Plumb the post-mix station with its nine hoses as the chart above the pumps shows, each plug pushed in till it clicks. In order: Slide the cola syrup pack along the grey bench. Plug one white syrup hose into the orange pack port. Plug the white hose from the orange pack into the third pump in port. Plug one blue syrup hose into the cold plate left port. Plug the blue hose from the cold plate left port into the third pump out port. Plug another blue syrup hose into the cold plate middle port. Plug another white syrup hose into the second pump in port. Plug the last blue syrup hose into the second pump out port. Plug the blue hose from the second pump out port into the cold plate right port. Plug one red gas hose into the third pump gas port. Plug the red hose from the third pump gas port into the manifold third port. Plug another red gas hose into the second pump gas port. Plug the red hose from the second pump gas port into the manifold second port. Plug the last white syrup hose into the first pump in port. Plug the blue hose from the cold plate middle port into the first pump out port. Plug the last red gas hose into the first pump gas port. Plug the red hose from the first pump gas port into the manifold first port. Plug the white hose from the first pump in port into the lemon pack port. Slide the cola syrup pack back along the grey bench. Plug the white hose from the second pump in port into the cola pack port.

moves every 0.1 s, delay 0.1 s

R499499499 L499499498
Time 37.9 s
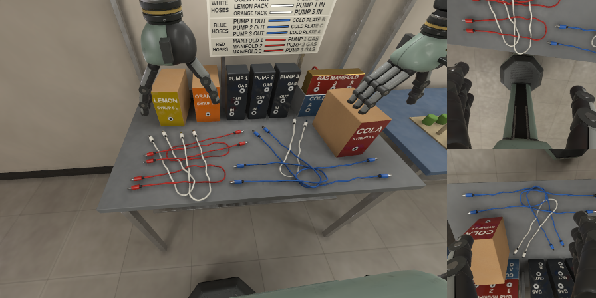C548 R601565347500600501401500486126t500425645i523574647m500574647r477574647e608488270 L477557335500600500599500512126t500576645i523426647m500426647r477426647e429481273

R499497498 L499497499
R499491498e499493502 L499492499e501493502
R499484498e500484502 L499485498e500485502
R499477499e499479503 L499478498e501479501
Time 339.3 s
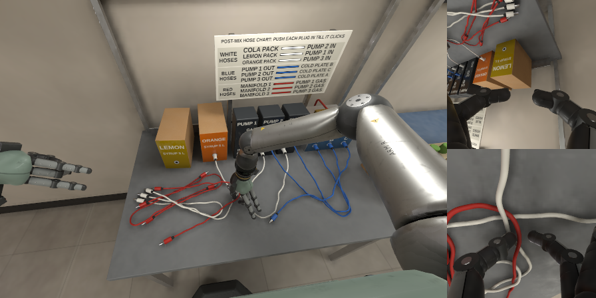C548 R515680339489598486571498430015t500484643i523598634m500516647r477602629e576562326 L390602325531574560411500546025t500522629i523399630m500479630r477399631e357549208

Rt500496502
hold
Rt500495503
Ri500504497
Rt500494503
hold
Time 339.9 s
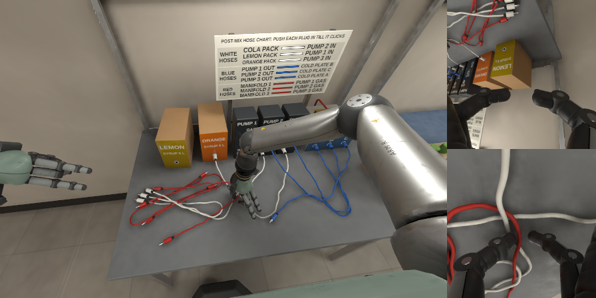C548 R515680339489598486571498430015t500484644i523598633m500516647r477602629e576562326 L390602325531574560411500546025t500522629i523399630m500479630r477399631e357549208

Rt500493504i500504496
hold
Rt500492504i500504497
R503506498t500488503m500504500
R501503498t500483503m500508500
R500502499t500477502i500501499m500511500
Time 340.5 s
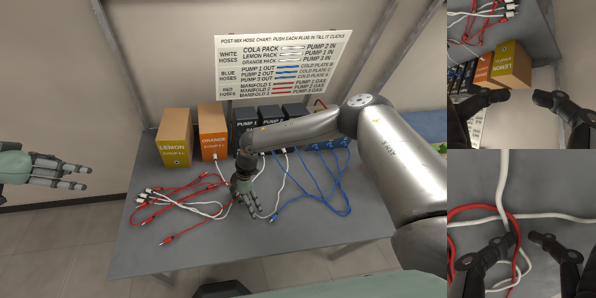C548 R515680339489598486571498430016t500483645i523601630m500517647r477602629e576562326 L390602325531574560411500546025t500522629i523399630m500479630r477399631e357549208

R499502500t500472501m500512500
R498503501t500468500m500512500
R498503502t500469499m500510500
Rt500473498
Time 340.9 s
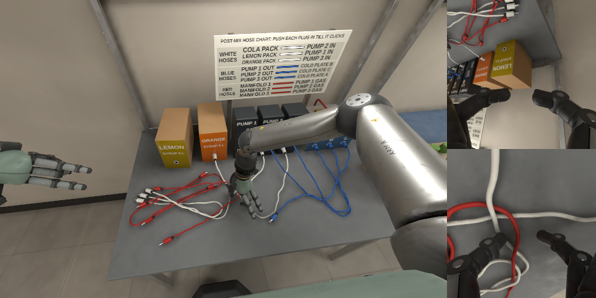C548 R515679339490598486571497430044t500468645i523603629m500530647r477602629e575561326 L390602325531574560411500546025t500522629i523399630m500479630r477399631e357549208

R499503502
R499502502
R499502501t500493500
R499501500t500499501
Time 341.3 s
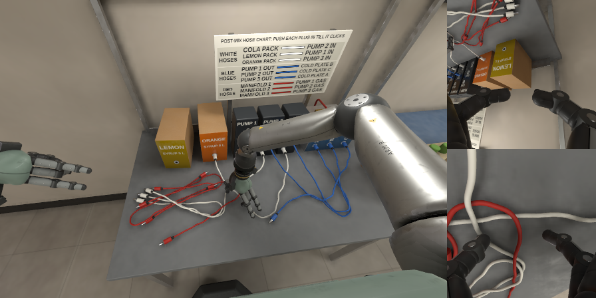C548 R514680340490598486571497430070t500448643i523602629m500536647r477602629e575562326 L390602325531574560411500546025t500522629i523399630m500479630r477399631e357549208

Rt500503501
Rt500505501
Rt500507501
Rt500509501
